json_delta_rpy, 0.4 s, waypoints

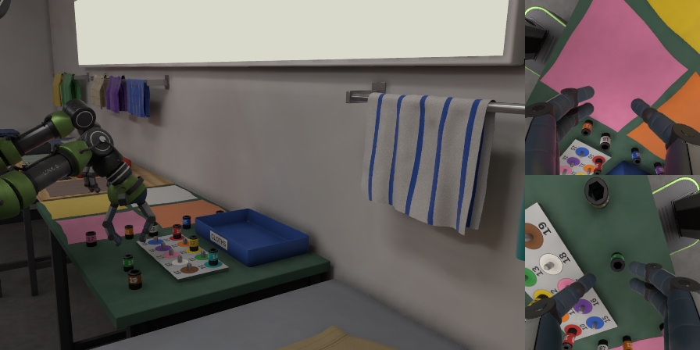R 379 -117 86, 1 -1 -100, -94 34 -1, 40, tips 0 -29 146, 12 28 146, -12 28 147. L 415 268 134, 0 0 -100, 85 53 0, 45, tips 0 32 145, 12 -30 147, -12 -30 147. Base. Camera 41 -1241 487, 53 82 -21, 84 -54 0

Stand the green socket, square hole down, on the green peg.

{"right": {"position": {"x": -4.8, "y": 3.1, "z": -11.6}, "rotation": {"roll": 0.6, "pitch": 0.0, "yaw": 0.2}, "grip": 0.31, "thumb": {"thumb_x": 0.0, "thumb_y": -0.1, "thumb_z": 0.0}, "index": {"index_x": 0.0, "index_y": 0.1, "index_z": -0.1}, "middle": {"middle_x": 0.0, "middle_y": -0.3, "middle_z": 0.0}}, "left": {"position": {"x": 0.0, "y": -0.2, "z": 0.7}, "grip": 0.37, "thumb": {"thumb_x": 0.0, "thumb_y": 0.3, "thumb_z": 0.0}, "index": {"index_x": 0.0, "index_y": -0.3, "index_z": 0.1}, "middle": {"middle_x": 0.0, "middle_y": -0.3, "middle_z": 0.1}}, "base": {"forward": 0.2, "left": 0.1, "turn_left": 0.0}}
